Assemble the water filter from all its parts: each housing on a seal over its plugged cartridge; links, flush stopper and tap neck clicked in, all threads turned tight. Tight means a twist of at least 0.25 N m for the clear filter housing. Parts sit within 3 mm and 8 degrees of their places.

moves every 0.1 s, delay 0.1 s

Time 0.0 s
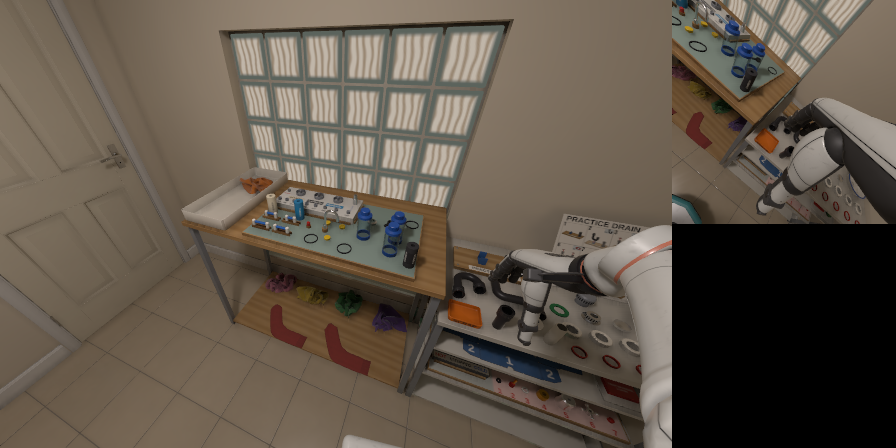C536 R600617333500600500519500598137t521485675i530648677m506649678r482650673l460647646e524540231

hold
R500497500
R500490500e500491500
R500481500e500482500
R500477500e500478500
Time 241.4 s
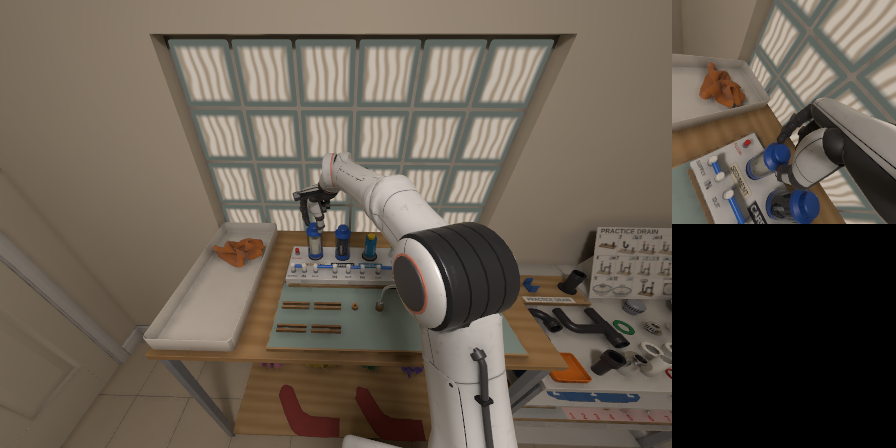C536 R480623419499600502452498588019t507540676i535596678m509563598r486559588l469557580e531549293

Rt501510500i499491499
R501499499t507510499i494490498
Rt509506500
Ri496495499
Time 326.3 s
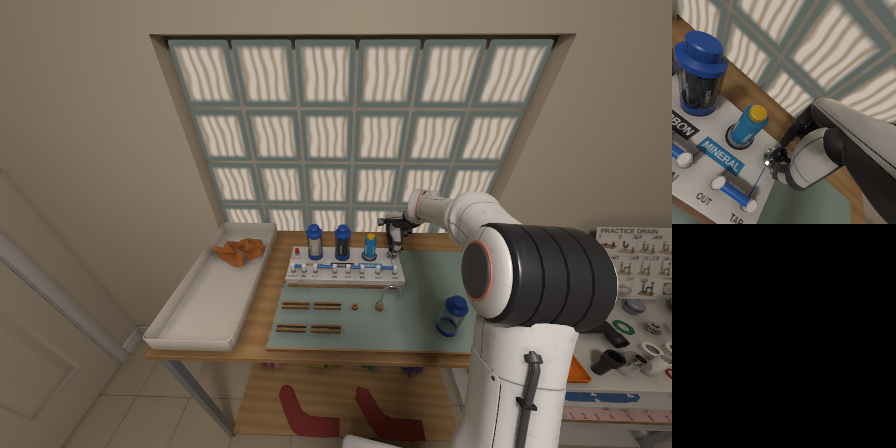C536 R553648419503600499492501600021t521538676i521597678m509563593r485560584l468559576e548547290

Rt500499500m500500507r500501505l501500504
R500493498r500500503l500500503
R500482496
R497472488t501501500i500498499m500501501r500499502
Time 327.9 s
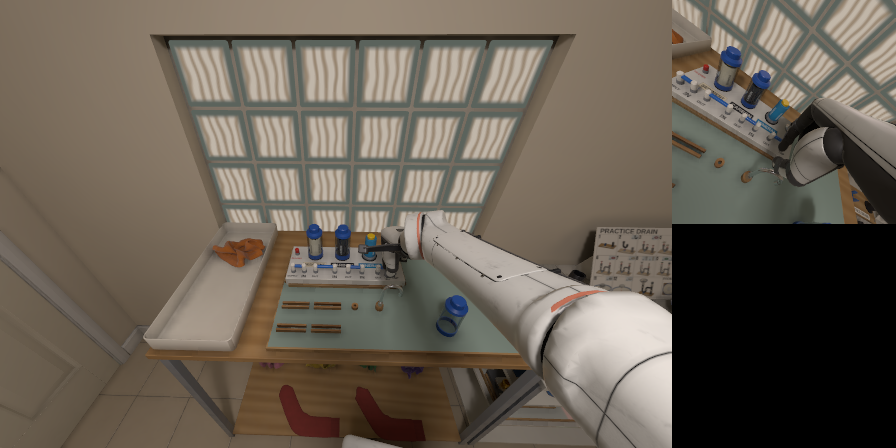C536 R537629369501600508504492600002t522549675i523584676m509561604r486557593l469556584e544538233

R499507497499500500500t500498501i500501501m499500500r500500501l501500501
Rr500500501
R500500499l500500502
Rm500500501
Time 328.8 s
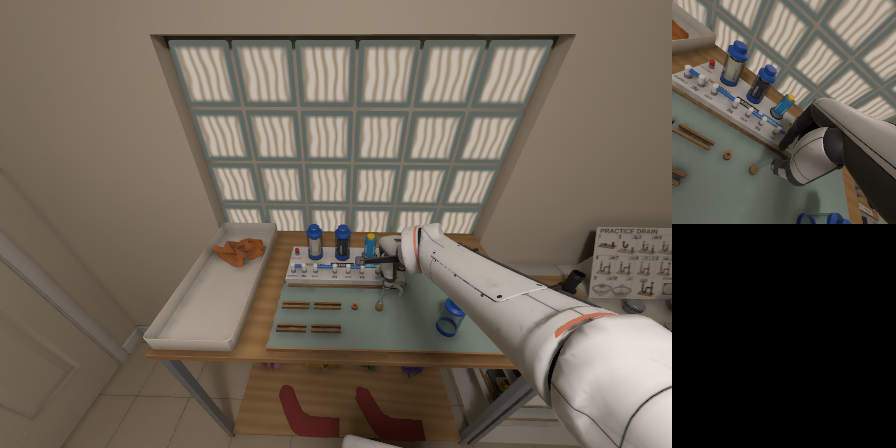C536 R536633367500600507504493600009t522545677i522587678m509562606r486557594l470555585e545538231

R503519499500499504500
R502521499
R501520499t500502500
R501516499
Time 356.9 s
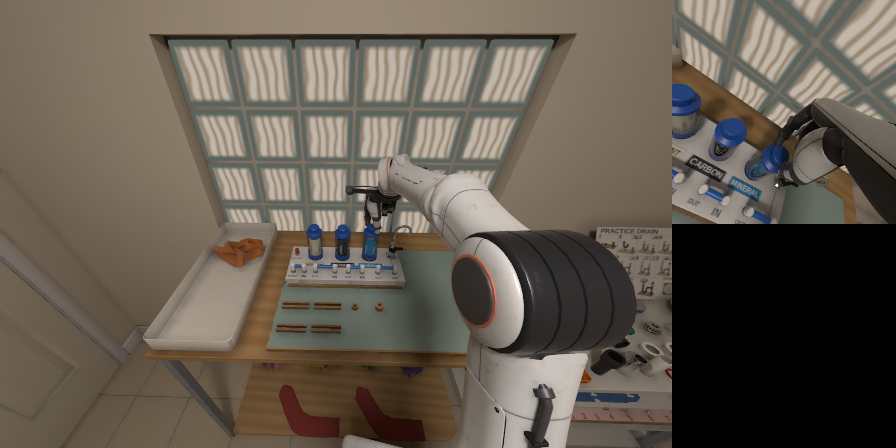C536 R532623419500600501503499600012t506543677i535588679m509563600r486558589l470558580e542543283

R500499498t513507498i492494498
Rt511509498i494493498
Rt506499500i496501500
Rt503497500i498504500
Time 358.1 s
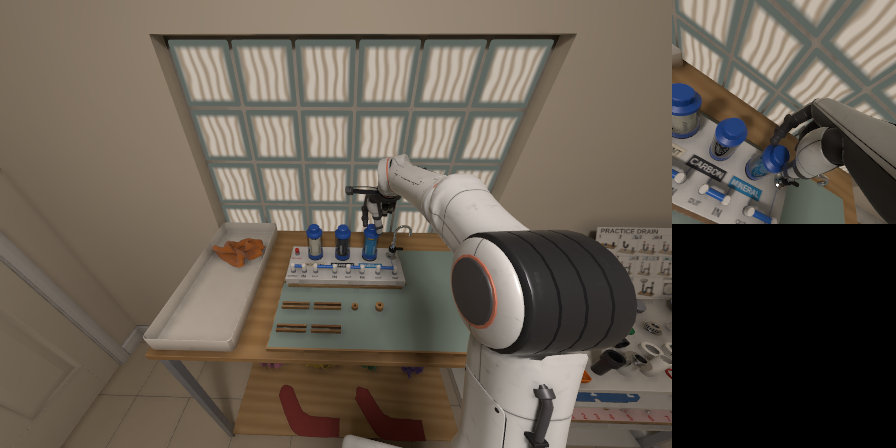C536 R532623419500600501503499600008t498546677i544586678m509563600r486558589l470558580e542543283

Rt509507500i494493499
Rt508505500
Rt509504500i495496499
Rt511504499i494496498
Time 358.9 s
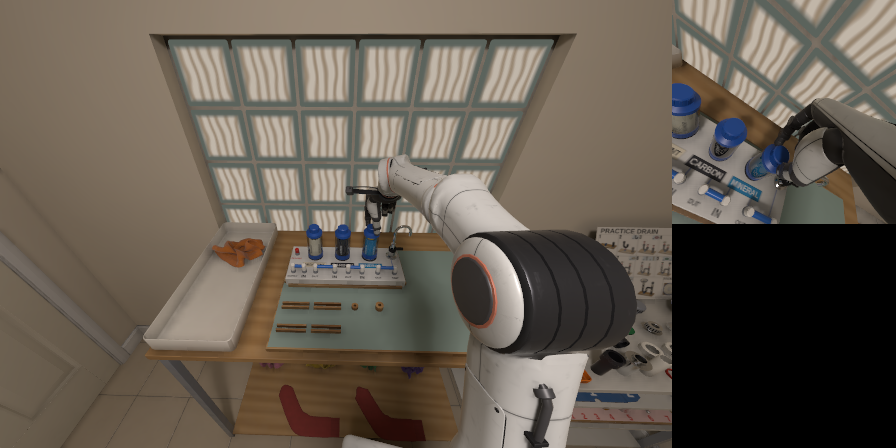C536 R532624419500600501503499600015t509540677i531590679m509563600r486558589l470558580e542543283

Rt512508498i493493498
Rt507500500i495501500
Rt504498500i497503500
Rt502496500i499505500
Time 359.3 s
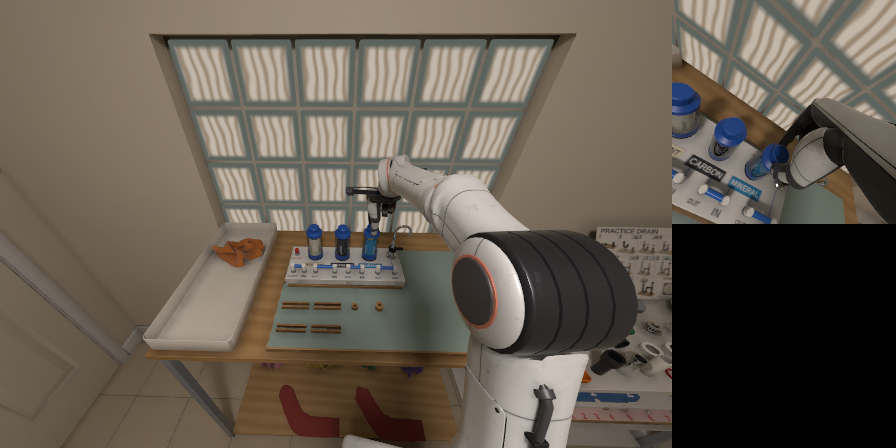C536 R532624419500600501503499600019t520538677i522593679m509563600r486558589l470558580e542543283

Rt498497500i502503500
Rt490500500i510500500
Rt481505500i517495500
Rt480510500i519491500
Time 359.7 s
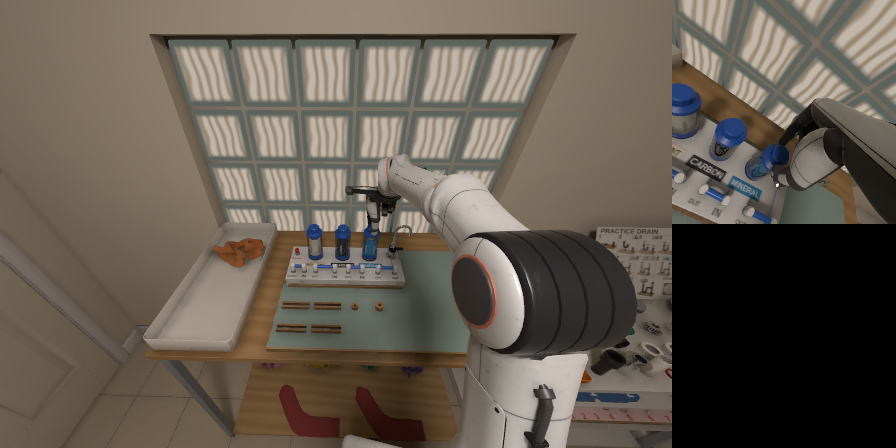C536 R532623419500600501503499600023t515535677i528596679m509563600r486558589l470558580e542543283

Rt487511499i513490499
Rt497511499i504490499
Rt505510499i497490498
Rt508509500i494490499
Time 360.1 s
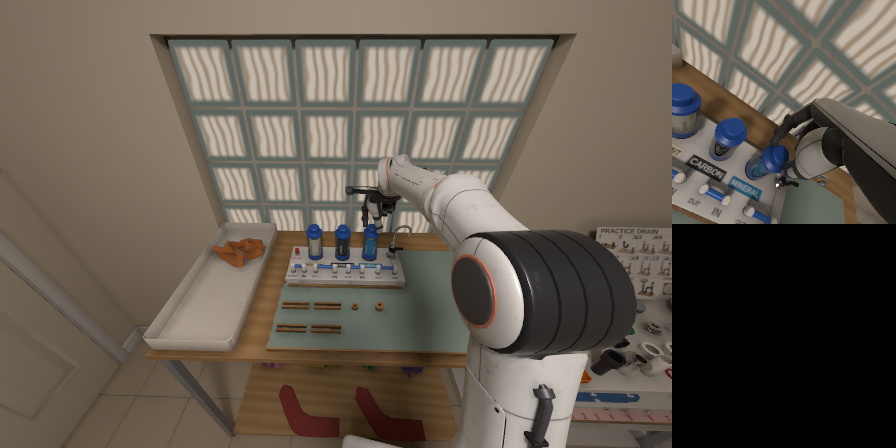C536 R532623419500600501503499600005t499547677i543584678m509563600r486558589l470558580e542543283

Rt508506500i495494499
Rt508505500i494496498
Rt510504500i494497498
Rt512503499i492497498
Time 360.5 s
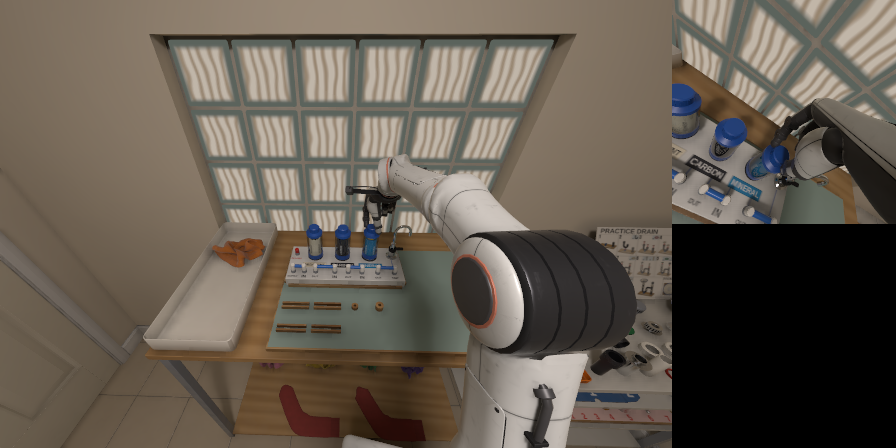C536 R532623419500600501503499600006t501546677i539584679m509563600r486558589l470558580e542543283

Rt513503499i491497498
Rt514504498i490496497
Rt515506498i491495497
R501499498t514508498i492494498
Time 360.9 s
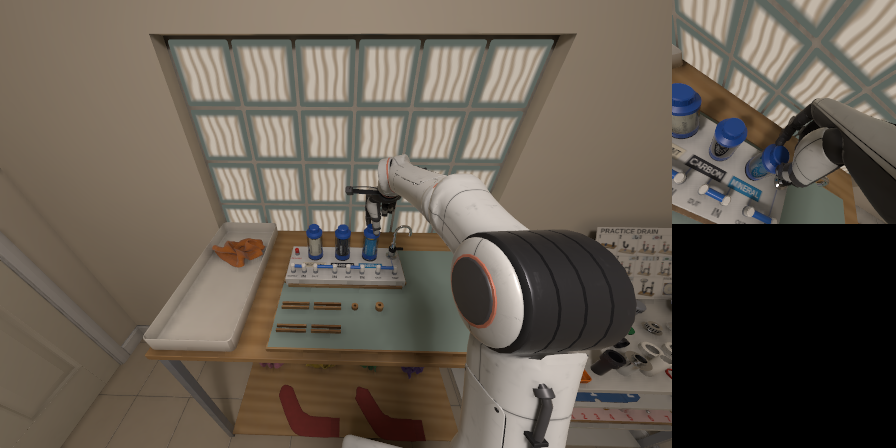C536 R532624419500600501503499600016t511540677i529591679m509563600r486558589l470558580e542543283

Rt511509498
Rt505499500i496501500
Rt502496500i498504500
Rt500496500i500504500
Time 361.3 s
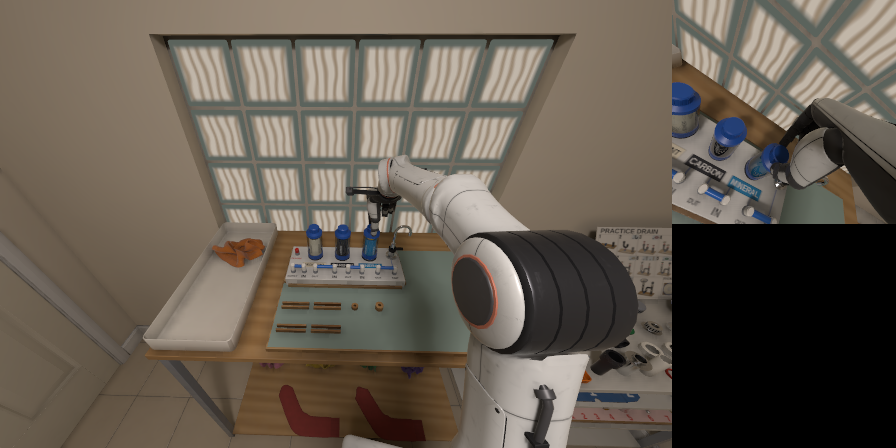C536 R532624419500600501503499600019t520538677i522593679m509563600r486558589l470558580e542543283

Rt494498500i507502500
Rt485503500i515497500
Rt480508500i520492500
Rt482511500i516490500
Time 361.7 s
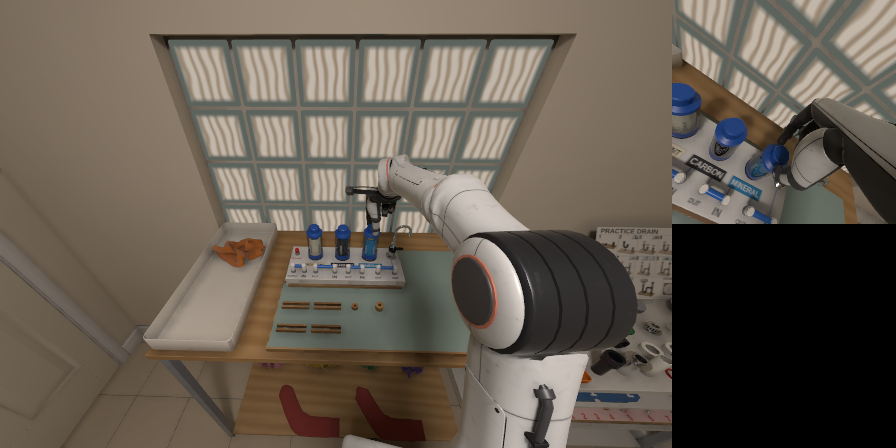C536 R532624419500600501503499600022t510536677i532595679m509563600r486558589l470558580e542543283

Rt492511499i507490499
Rt502511499i498490498
Rt508510499i494490498
Rt509505500
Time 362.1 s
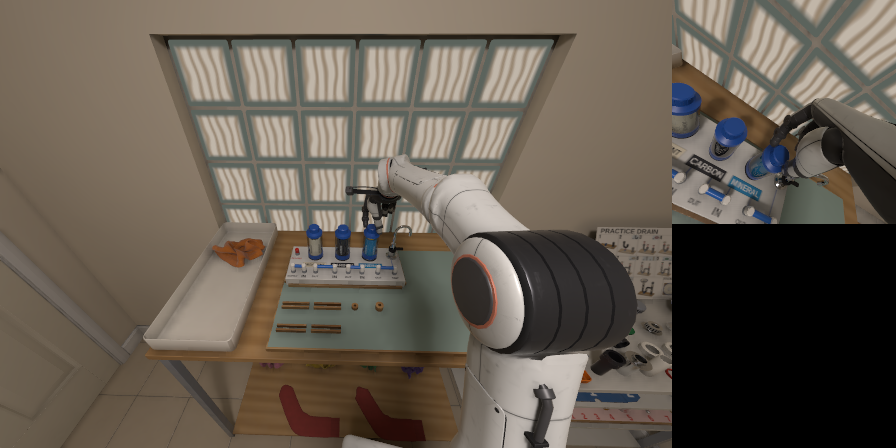C536 R532624419500600501503499600004t499548677i542583678m509563600r486558589l470558580e542543283

Ri495495499
Rt510503500i495496498
Rt511503500i493497498
Rt513503499i492497498
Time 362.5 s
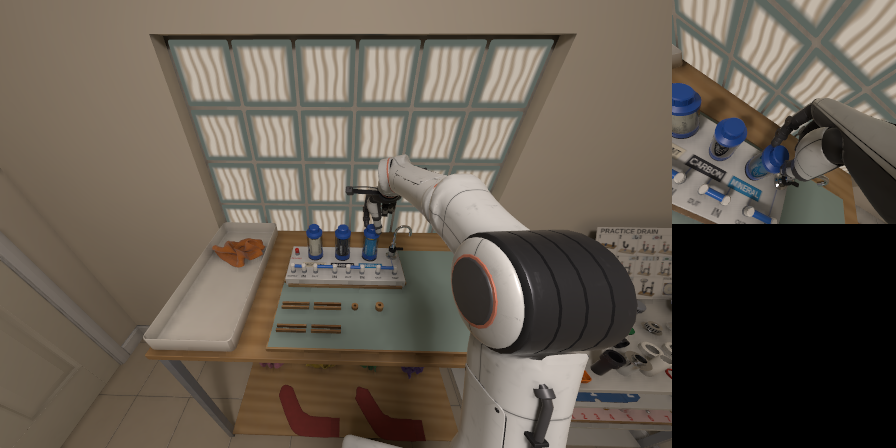C536 R532624419500600501503499600007t502546677i539585679m509563600r486558589l470558580e542543283

Rt514504499i490497498
Rt515505498i490495497
Rt514506498i491494498
Rt512508498i493492498
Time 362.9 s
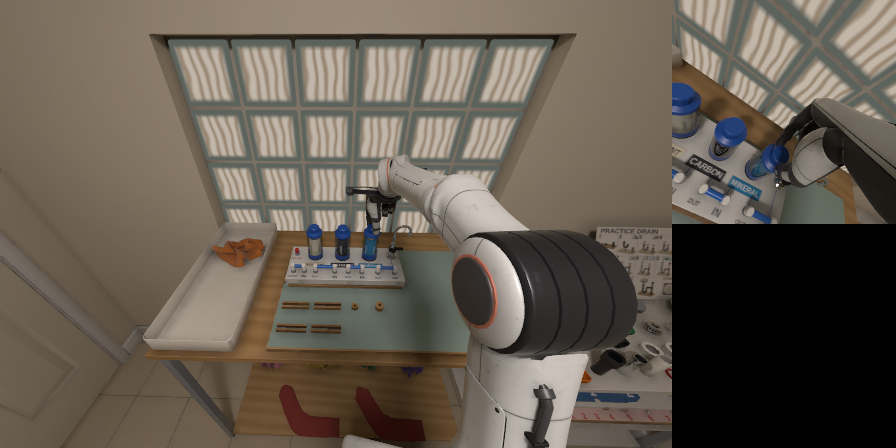C536 R532624419500600501503499600016t513540677i527592679m509563600r486558589l470558580e542543283

Rt506500500i495500500
Rt504497500i498503500
Rt502496500i500504500
R500499499t497497500i504503500
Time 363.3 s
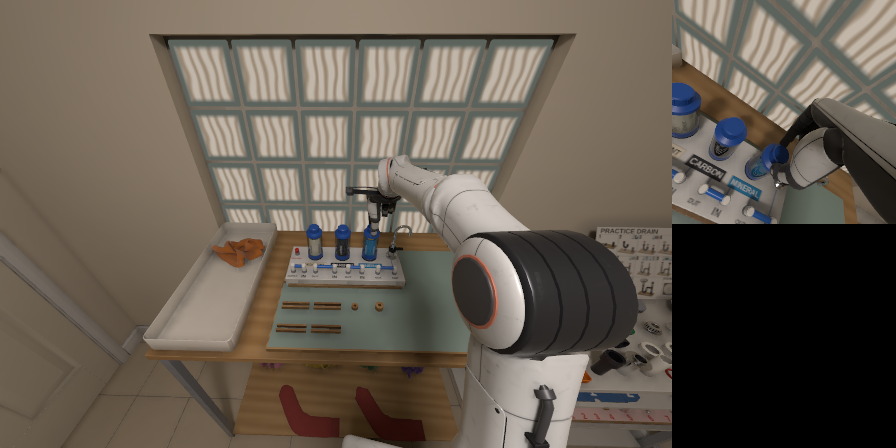C536 R532624419500600501503499600021t520537677i521595679m510563600r486558589l470558580e542543283

Rt488500500i512500500
R501500499t481506500i518494500
Rt480511500i518490500
Rt489511499i511490499
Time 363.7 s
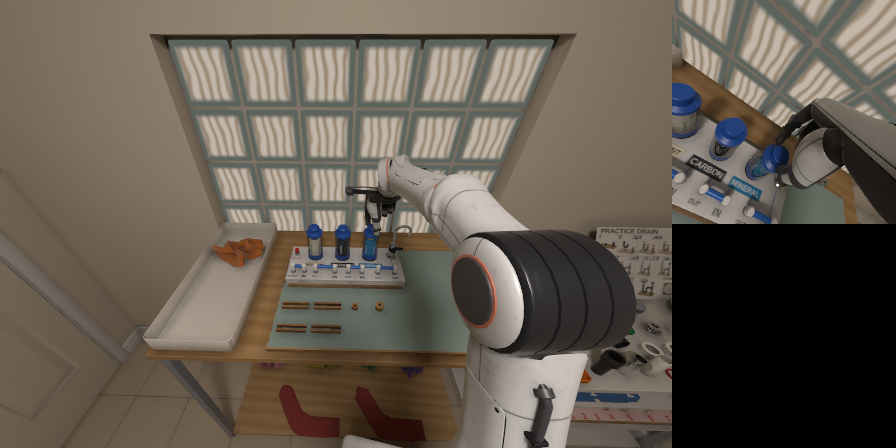C536 R532624419500600501503499600019t506538678i537593679m509563600r486558589l470558580e542543283

Rt499511499i502490499
Rt506510499i495490498
Rt508509500i494491498
Rt508505500i495494498
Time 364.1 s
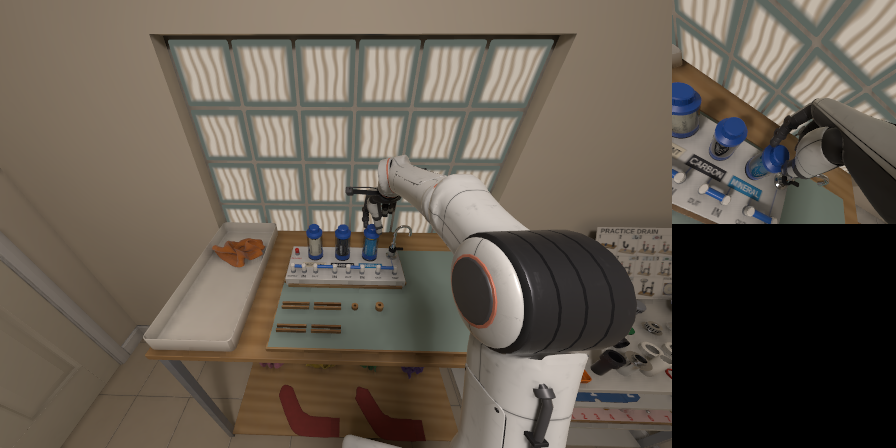C536 R532624419500600501503499600004t500548677i542583679m509563600r486558589l470558580e542543283

Rt509504500i495495498
Rt511503500i494496498
Rt513503499i492497498
Rt514503499i490497498
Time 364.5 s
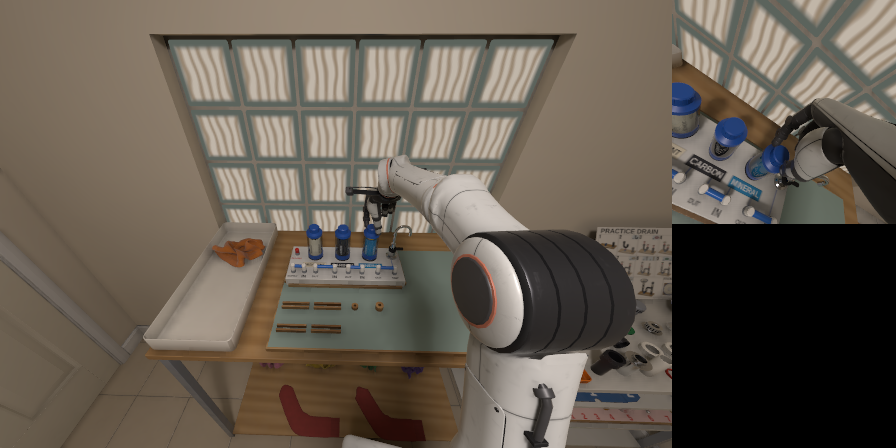C536 R532624419500600501503499600008t503545677i538586679m509563600r486558589l470558580e542543283

Rt515505498i490496497
Rt514506498i491494498
Rt513508498i493493498
Ri495492498
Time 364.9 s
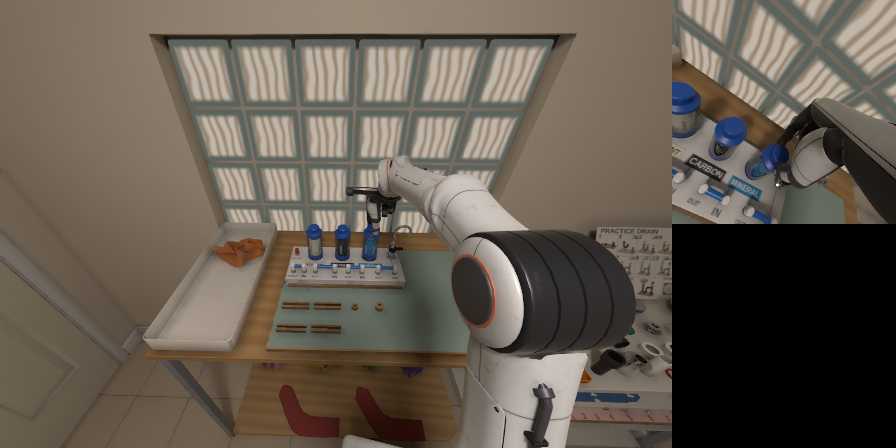C536 R532624419500600501503499600017t515539677i526592679m509563600r486558589l470558580e542543283

Rt505498500i497502500
Rt502496500i498505500
Rt500496500i501504500
Rt492499500i508502500
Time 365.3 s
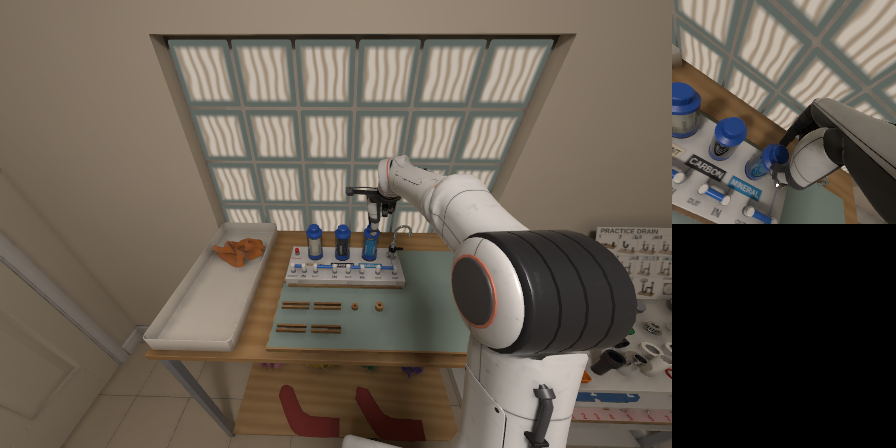C536 R532624419500600501503499600022t521536677i521595679m510563600r486558589l470558580e542543283

Rt483504500i516496500
Rt479509500i519491500
Rt484511499i514489499
Rt495510499i506490499
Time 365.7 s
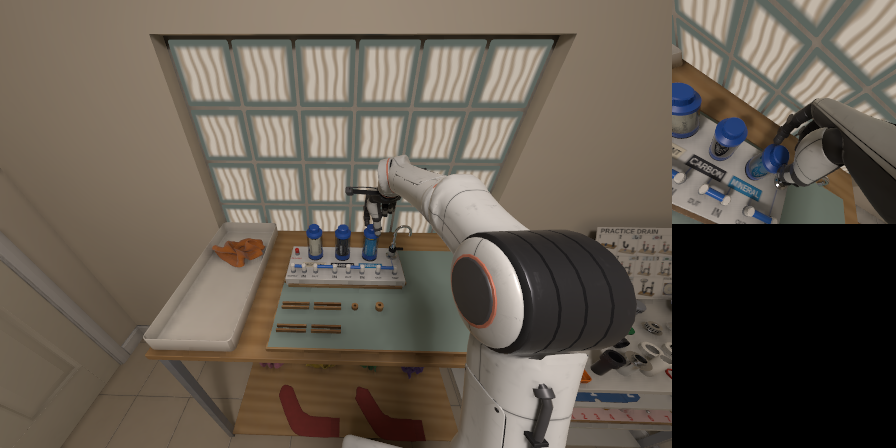C536 R532624419500600501503499600016t501540678i540591679m509563600r486558589l470558580e542543283

Rt504510499i498491498
Rt508510500i495491499
Rt508506501i495494499
Rt508505500i495495499
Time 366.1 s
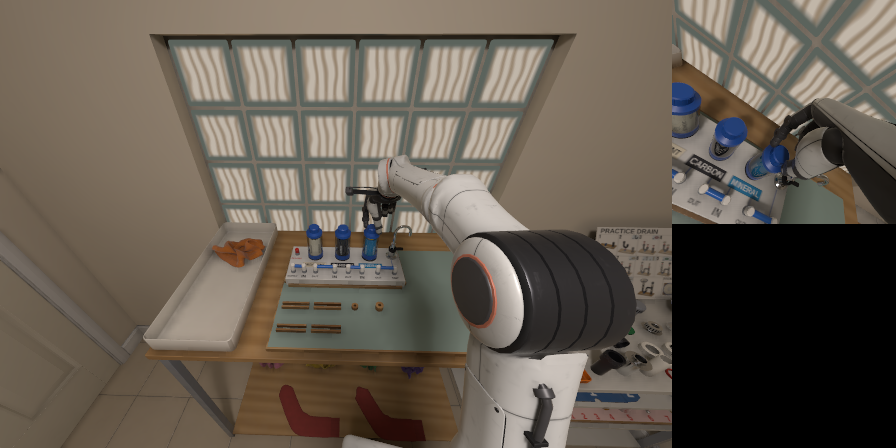C536 R532624419500600501503499600004t500548677i542583679m509563600r486558589l470558580e542543283

Rt510504500i494496498
Rt512503499i493497498
Rt513503499i491497498
Rt515504498i490497497
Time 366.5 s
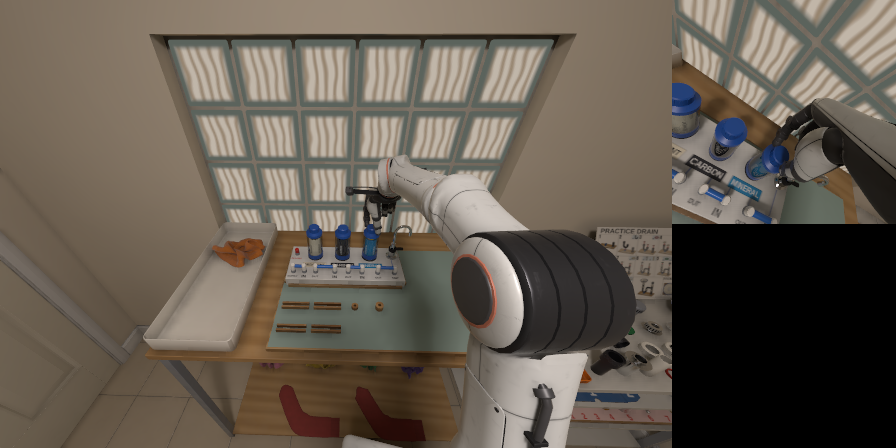C536 R532624419500600501503499600010t504544677i537587679m509563600r486558589l470558580e542543283

Rt515505498i490495497
Rt514507498i491494498
Rt512509498i494492498
Rt506500500i496501500
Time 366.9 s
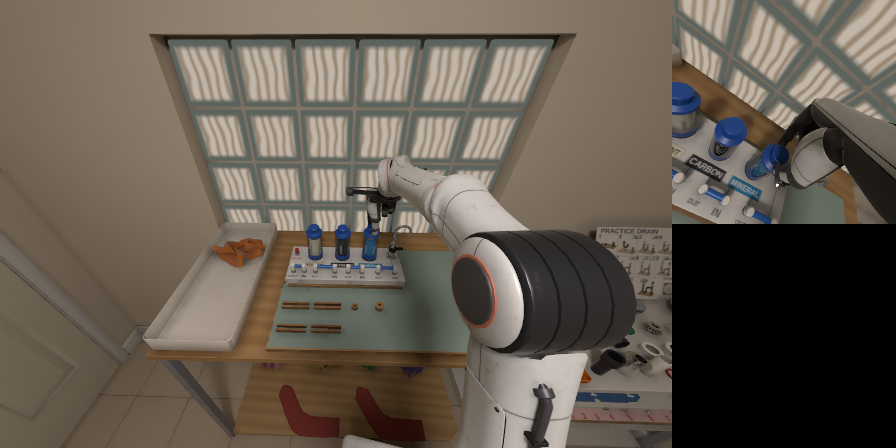C536 R532624419500600501503499600018t517539677i524592679m509563600r486558589l470558580e542543283

Rt503497500i499503500
Rt501496500i500504500
R500499499t495497500i505503500
Rt486501500i513499500
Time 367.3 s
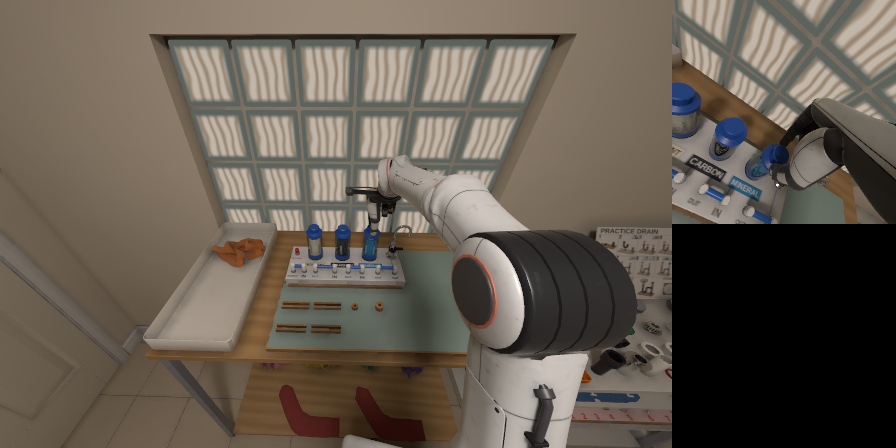C536 R532624419500600501503499600023t521535677i522596679m510563600r486558589l470558580e542543283

Rt480507500i519493500
Rt481511500i517490500
Rt490511499i509490499
Rt500511499i500490499
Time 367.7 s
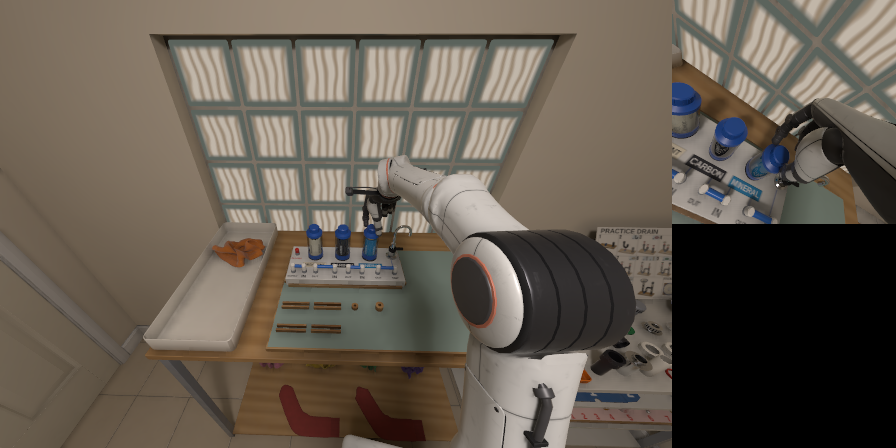C536 R532624419500600501503499600013t499542678i543589679m509563600r486558589l470558580e542543283

Rt507510499i495490498
Rt509506500
Ri495495498
Rt510504500i495496498
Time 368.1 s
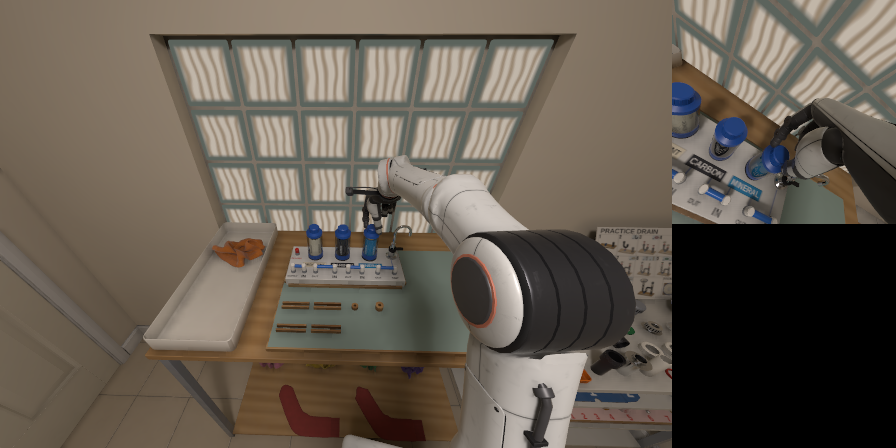C536 R532624419500600501503499600004t500548677i541583678m509563600r486558589l470558580e542543283

Rt511503499i493497498
Rt513503499i492497498
Rt514503499i491497498
Rt514505499i490496498
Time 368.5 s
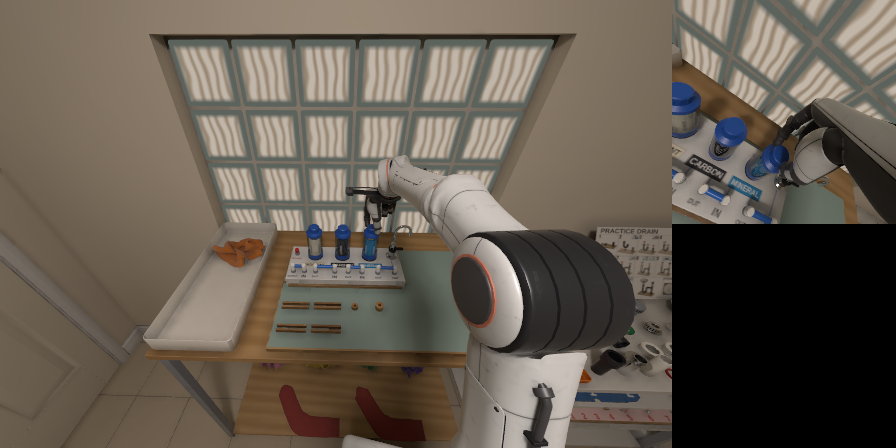C536 R532624419500600501503499600012t506543677i535588679m509563600r486558589l470558580e542543283

Rt515506498i491494498
Rt513508498i492493498
Rt508500500i495501500
Rt504498500i497503500
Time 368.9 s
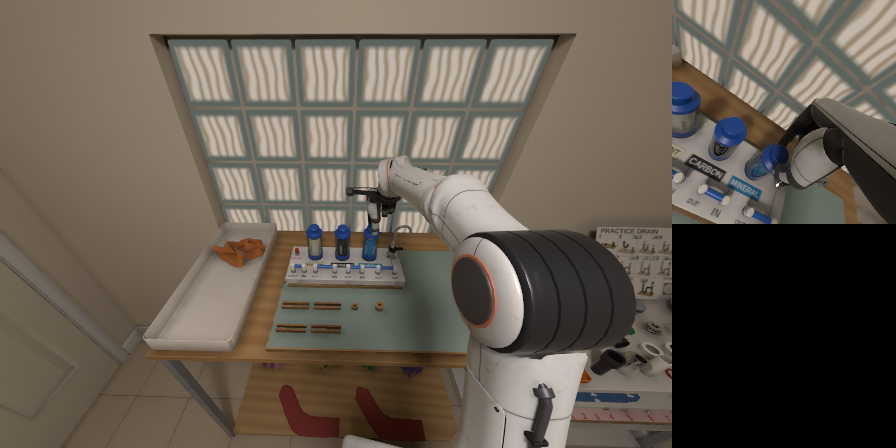C536 R532624419500600501503499600018t517538677i524592679m509563600r486558589l470558580e542543283

Rt502496500i499505500
Rt499497500i502503500
Rt490500500i510500500
Rt482505500i517495500
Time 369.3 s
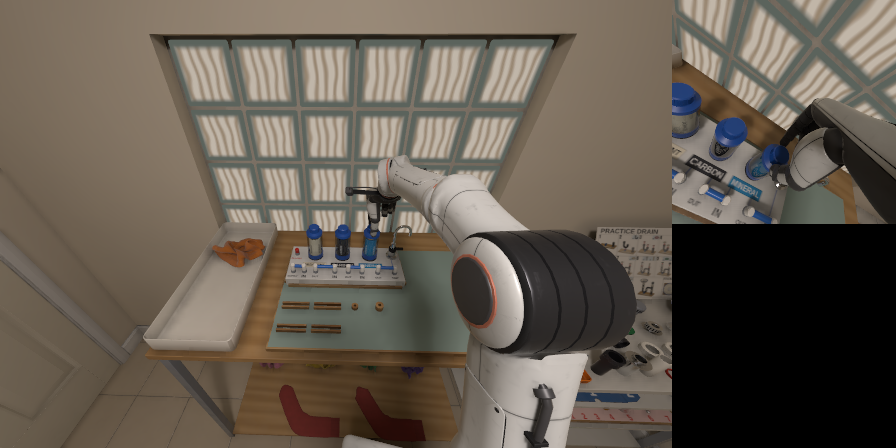C536 R532624419500600501503499600024t519535677i523597679m510563600r486558589l470558580e542543283

Rt480510500i520491500
Rt487511499i513490499
Rt497511499i504490499
Rt505510499i496490498
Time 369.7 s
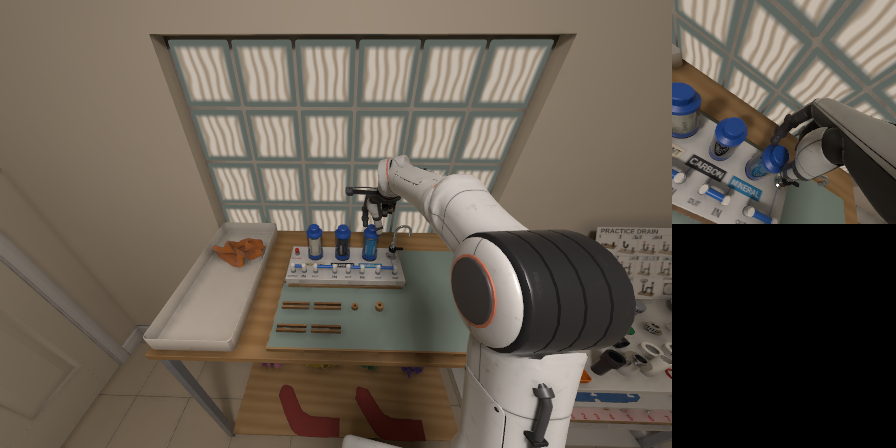C536 R532624419500600501503499600009t498544677i544587679m509563600r486558589l470558580e542543283

Rt508510500i494490498
Rt508506501i495494499
Rt509505500i495495499
Rt510504499i494497498
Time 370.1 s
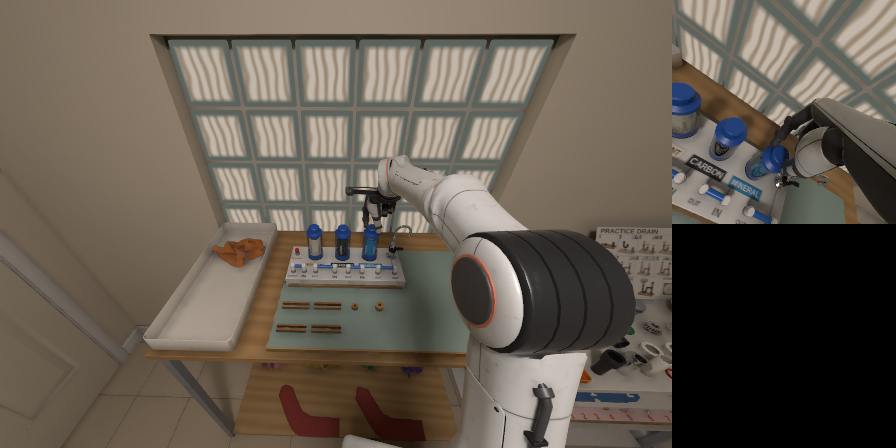C536 R532624419500600501503499600004t500548677i541583679m509563600r486558589l470558580e542543283

Rt512503499i492497498
Rt514504499i491497498
Rt514505499i490496498
Rt514506498i490495498
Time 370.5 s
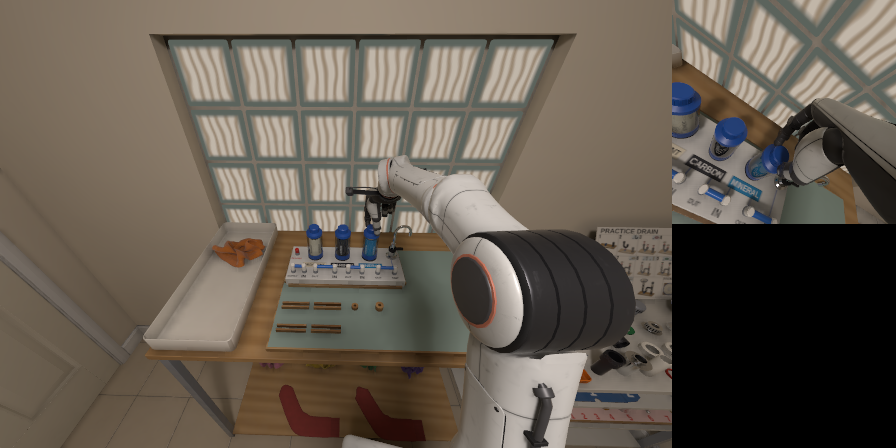C536 R532624419500600501503499600013t508541677i533589679m509563600r486558589l470558580e542543283

Rt513508498i492494498
R500499498t511509498i495492498
Rt505499499i496502499
Rt503496499i498504499
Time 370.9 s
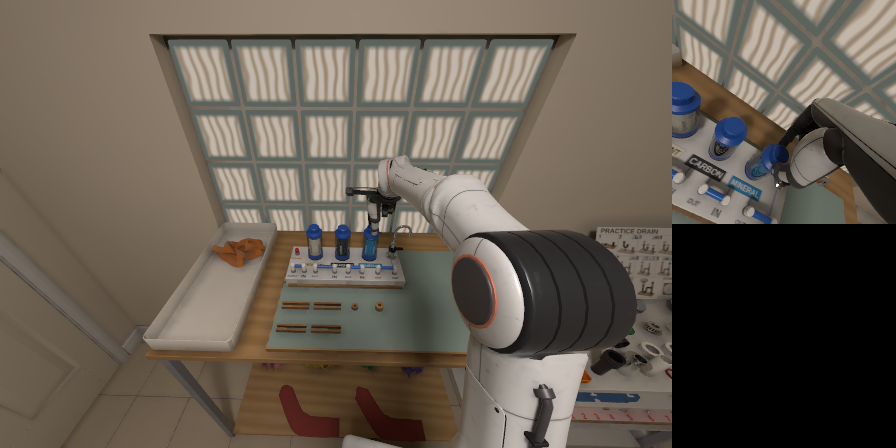C536 R532624419500600501503499600018t519538678i522592679m509563600r486558589l470558580e542543283

Rt501496499i501504499
Rt494498500i507502500
R501499499t485503500i515498500
Rt479508500i519492500
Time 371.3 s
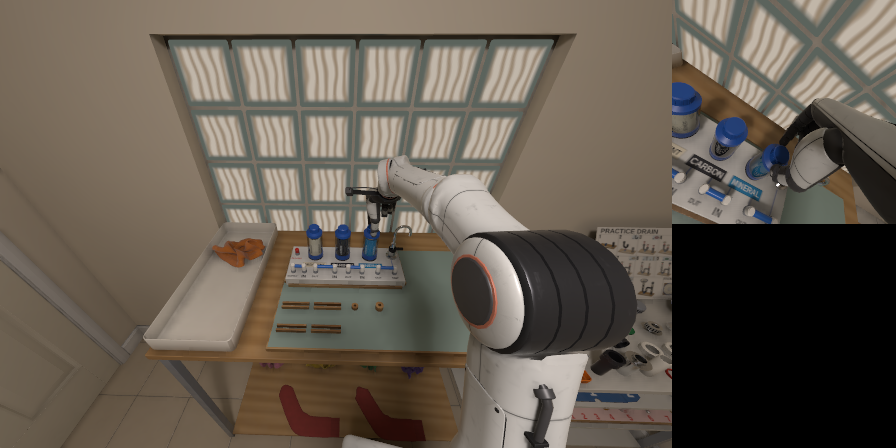C536 R532624419500600501503499600024t517535677i526596678m509563600r486558589l470558580e542543283

Rt482511500i516490500
Rt492510500i507490500
Rt502511500i499491499
Rt508510499i494490498
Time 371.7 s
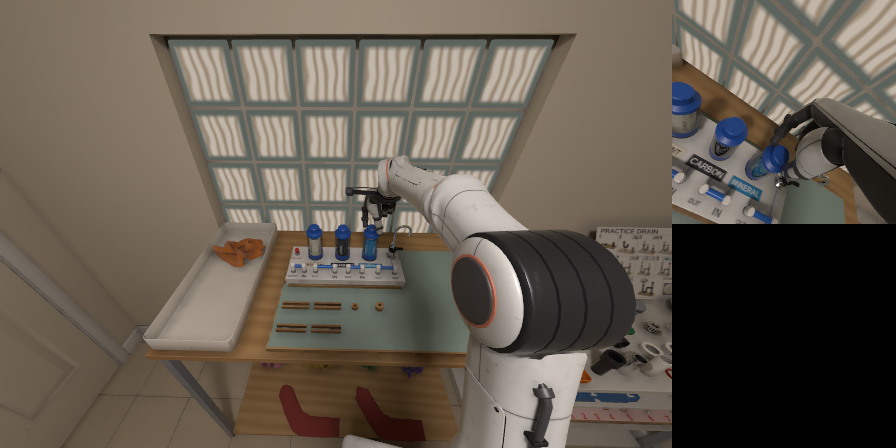C536 R532624419500600501503499600007t498546677i544585679m509563600r486558589l470558580e542543283

Rt509506500
Ri495495499
Rt510504500i495496498
Rt511503499i493497498
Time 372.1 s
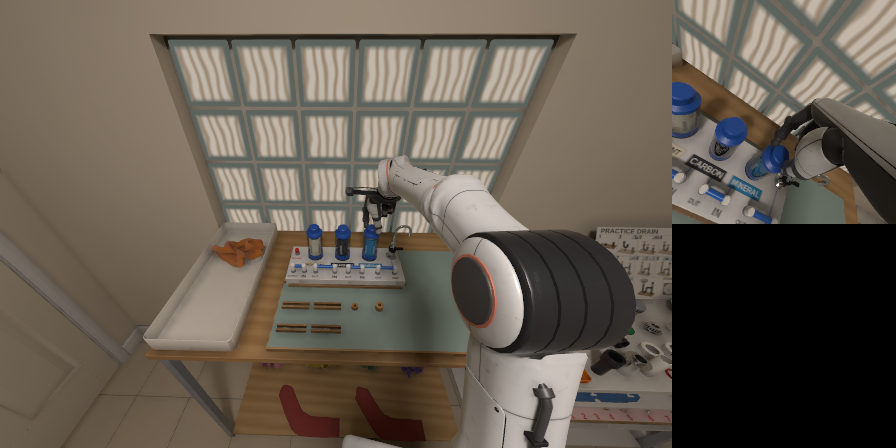C536 R532624419500600501503499600005t501547677i540584679m509563600r486558589l470558580e542543283

Rt513503499i491497498
Rt514504499i490496498
Rt515505499i490495498
Rt514507498i491494498
